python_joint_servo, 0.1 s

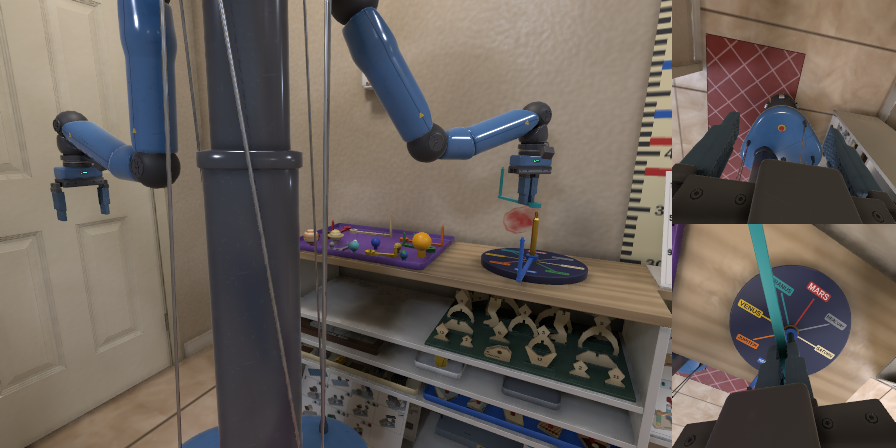R joints 85 27 83 1 -109 -83, 139 -739 183, 0 1 -100, -3 -100 -1, 9. L joints 53 -5 119 1 -112 -3, 281 450 165, 2 3 -100, 76 -65 0, 94. Torso joints 748. Base. Camera -783 -60 339, 97 -15 -21, -16 -99 -1
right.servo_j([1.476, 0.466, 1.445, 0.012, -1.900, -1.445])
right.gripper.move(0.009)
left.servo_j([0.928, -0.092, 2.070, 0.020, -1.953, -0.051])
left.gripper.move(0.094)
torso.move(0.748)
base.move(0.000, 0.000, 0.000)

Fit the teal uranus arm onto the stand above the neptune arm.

right.servo_j([1.482, 0.475, 1.430, 0.010, -1.886, -1.481])
right.gripper.move(0.000)
left.servo_j([0.927, -0.093, 2.072, 0.019, -1.953, -0.051])
